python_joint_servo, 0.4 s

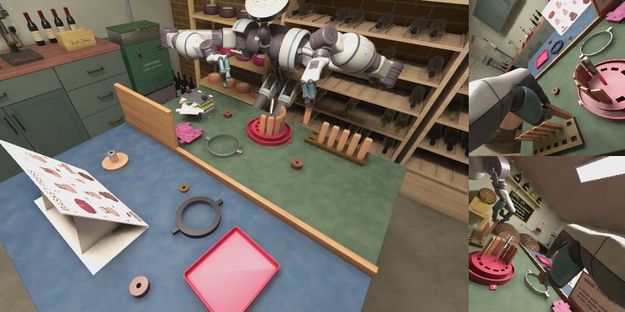R joints 129 47 -86 130 29 -28 68, 654 107 194, 38 60 -71, 39 59 71, 24, tips 21 27 153, 22 89 154, 8 54 93. L joints 18 88 47 129 68 -92 34, 577 505 192, 4 28 -96, -99 -11 -7, 0, tips 21 -46 153, 24 -71 155, 9 -54 85. Torso joints 272. Base. Camera 1450 779 660, -58 -45 -67, -62 79 1
right.servo_j([2.258, 0.821, -1.501, 2.264, 0.504, -0.494, 1.182])
right.gripper.move(0.024)
right.move_thumb(0.021, 0.027, 0.153)
right.move_index(0.022, 0.089, 0.154)
right.move_middle(0.008, 0.054, 0.093)
left.servo_j([0.307, 1.535, 0.828, 2.253, 1.186, -1.599, 0.594])
left.gripper.move(0.000)
left.move_thumb(0.021, -0.046, 0.153)
left.move_index(0.024, -0.071, 0.155)
left.move_middle(0.009, -0.054, 0.085)
torso.move(0.272)
base.move(0.000, 0.000, 0.000)

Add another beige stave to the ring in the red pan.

right.servo_j([2.257, 0.821, -1.501, 2.264, 0.504, -0.493, 1.182])
right.gripper.move(0.023)
right.move_thumb(0.022, 0.027, 0.153)
right.move_index(0.022, 0.089, 0.155)
left.servo_j([0.331, 1.788, 0.863, 2.275, 1.359, -1.601, 0.823])
left.move_thumb(0.023, -0.062, 0.147)
left.move_index(0.027, -0.054, 0.149)
left.move_middle(0.009, -0.054, 0.079)
